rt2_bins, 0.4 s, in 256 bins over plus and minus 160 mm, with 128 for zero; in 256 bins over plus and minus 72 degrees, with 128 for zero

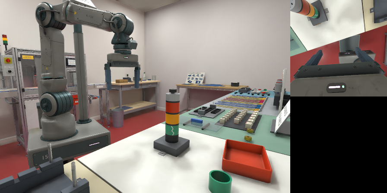R 358 203 232, 0 0 -100, 0 -100 0, 110. Camera 903 -82 286, -80 57 -16, 58 81 -1

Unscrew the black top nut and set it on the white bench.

0 132 131 130 128 128 120 106
